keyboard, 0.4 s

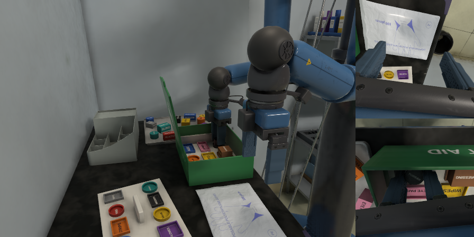R 128 399 828, 0 100 0, 32 0 -95, 31. L 153 272 445, -1 100 -1, 15 -1 -99, 94. Base. Camera 432, -2 35 94, 100 5 0

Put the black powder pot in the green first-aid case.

R> z6
